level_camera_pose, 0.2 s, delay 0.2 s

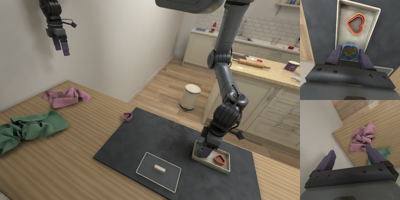R -469 308 795, 0 100 0, 76 0 -65, 94. L 312 518 359, 0 100 0, -41 0 -91, 54. Base. Camera 570, 7 60 80, 99 -12 0
R383577449500600500576500435094 L578630340500600500459500409054 B500500500

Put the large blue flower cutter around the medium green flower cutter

L578631340500600500459500409044
